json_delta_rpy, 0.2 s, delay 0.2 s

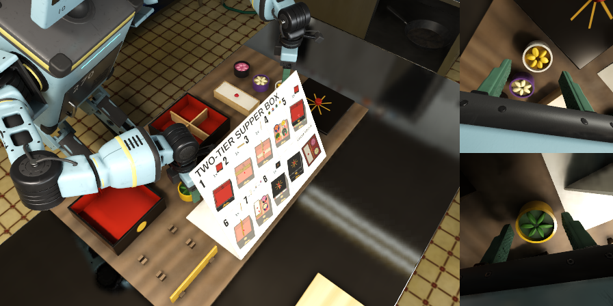R 539 -160 47, 0 0 -100, 90 -43 0, 74. L 611 335 108, 0 1 -100, 34 -94 -1, 74. Base. Camera 916 -600 1000, -28 51 -81, 88 48 0

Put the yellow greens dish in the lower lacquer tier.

{"right": {"grip": 0.16}}
